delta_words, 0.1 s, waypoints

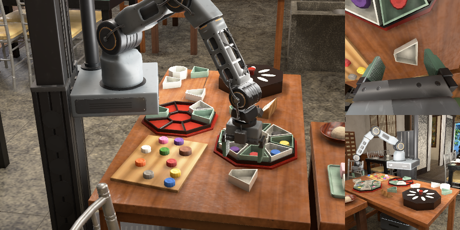R 193 751 1328, 1 100 2, 93 0 -37, 94. Base. Camera 834, -1 42 91, 100 2 0

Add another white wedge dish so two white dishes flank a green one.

R right 4 down 13 near 13 tipnear 1 cw 1 B500500500
